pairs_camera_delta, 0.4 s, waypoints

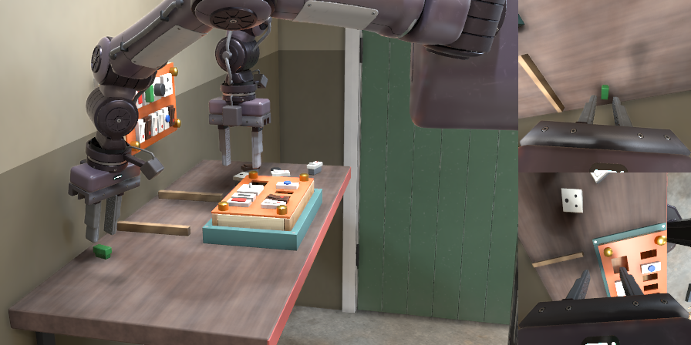R -35 -24 1281, 3 96 28, 92 8 -38, 54. L -259 94 1070, -17 90 40, -56 25 -79, 29. Base. Camera 432, -3 -96 -28

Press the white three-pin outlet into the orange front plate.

R: position x=+3 y=-10 z=+123 rotation rx=+0.4 ry=+6.2 rz=+1.9 | L: position x=+0 y=+0 z=+0 | base forward=+0 left=+0 turn_left=+0.0
